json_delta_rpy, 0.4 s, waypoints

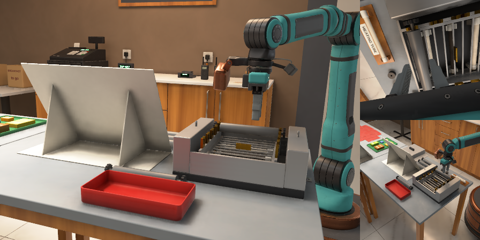R 667 3 121, 0 0 -100, 87 49 0, 37. Camera 1440 533 296, -66 -73 -21, -75 67 3

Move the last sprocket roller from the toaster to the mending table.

{"arm": {"position": {"x": 0.0, "y": -0.8, "z": -43.9}, "rotation": {"roll": 0.0, "pitch": 0.1, "yaw": -0.5}}}
